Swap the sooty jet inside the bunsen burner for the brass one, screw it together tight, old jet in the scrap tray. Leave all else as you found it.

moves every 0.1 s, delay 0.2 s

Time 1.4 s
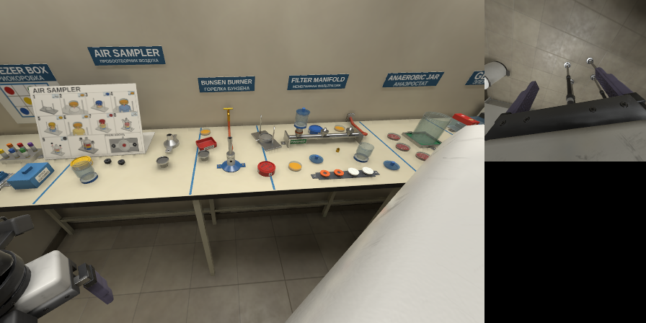C539 R436590272500600499578501563110e422565190

hold
B501498499
B505493495
B510486489
B515478483
B519471478
B523465473
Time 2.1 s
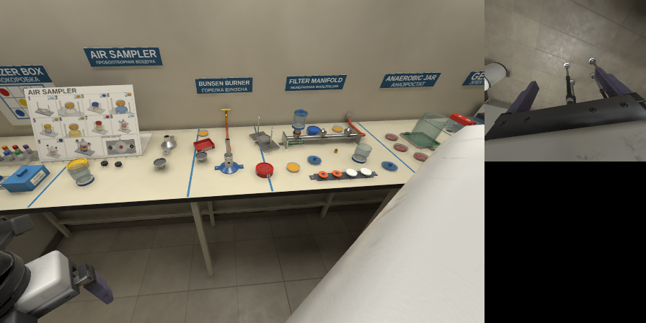C539 R436590272500600499578501563110e422565193

B525461470
B527458468
B528456467
B529455466
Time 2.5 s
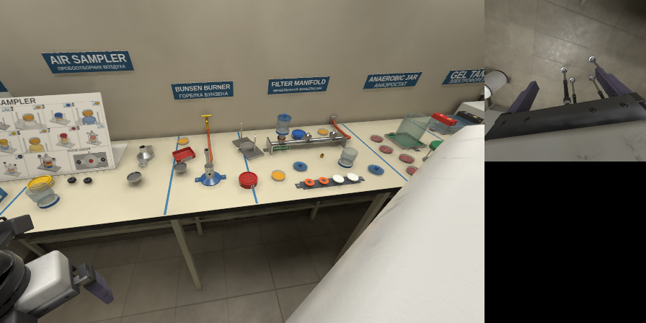C539 R436590272500600499578501563110e423565194

B529456466
B527458468
B524462471
B521467475
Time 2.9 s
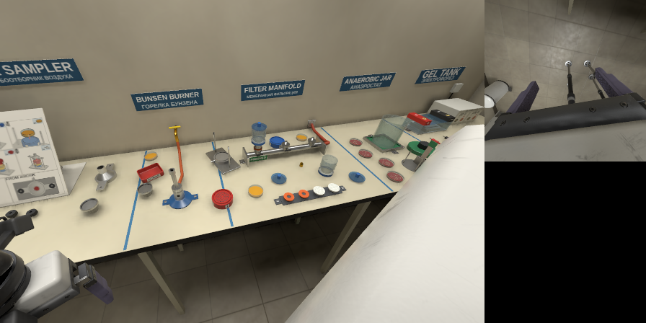C539 R436590272500600499578501563110e422565194

B518474480
B513481485
B508488491
hold
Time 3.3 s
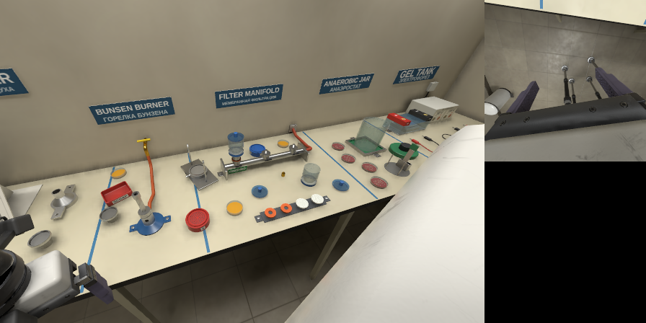C539 R436590272500600499578501563110e422565191

hold
hold
hold
hold
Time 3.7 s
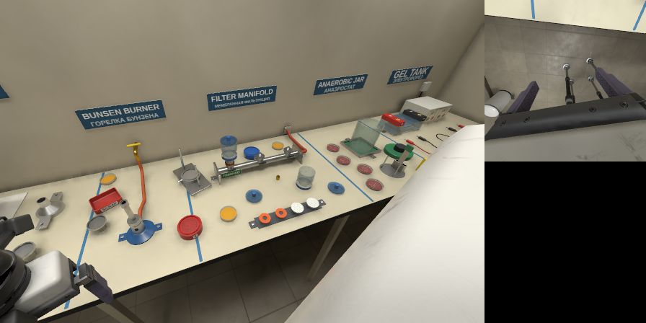C539 R436590272500600499578501563110e422565190

R499492507500503500500e500485503
R497485517501506500500e500470508
R495482534501508500500e497452521
R493485548501508500460e488455538
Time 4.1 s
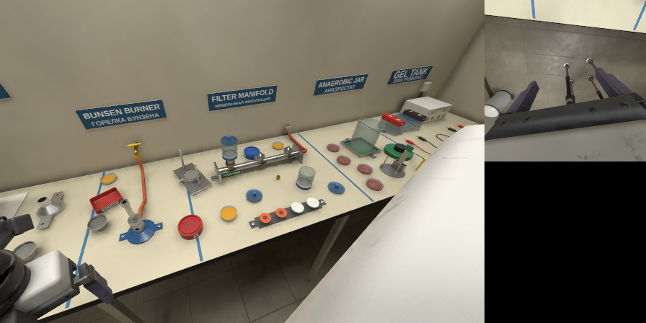C539 R435588274500600499580501561110e422560192

R491488558500509500460e479465552
R490491561500509500460e476478559
R490494561500508500500e478485560
R490495561501508500460e482489560
